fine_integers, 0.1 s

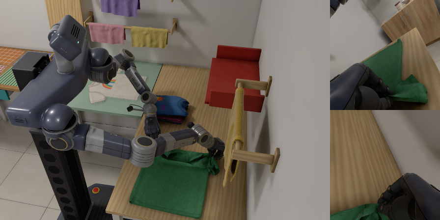R 647 91 847, -1 -1 -100, 75 66 -2, 0, tips 16 43 125, 22 55 127, 3 51 125, -13 47 121, -28 49 109. L 330 106 846, 8 -28 -96, -28 92 -29, 0, tips 14 -38 125, 21 -50 126, 2 -48 126, -13 -47 121, -27 -49 109. Base. Camera 591 -945 1982, -13 75 -64, 99 17 0
64728,9077,84698,-12824,-28569,218,0,1587,4346,12468,2186,5502,12653,303,5128,12512,-1289,4721,12137,-2804,4858,10915,33009,10627,84553,-4478,30324,-4532,0,1441,-3799,12476,2128,-4995,12552,207,-4751,12561,-1287,-4724,12117,-2707,-4886,10873,0,0,0

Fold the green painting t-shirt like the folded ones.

64931,11133,84500,-13193,-28393,240,0,1953,7776,10574,1923,3332,11649,492,4237,12010,-1289,4716,12138,-2797,4855,10916,33074,12638,84499,-4400,30334,-4668,0,1911,-7285,10733,1916,-3110,11682,462,-3844,12026,-1284,-4711,12110,-2707,-4930,10920,1,-1,0
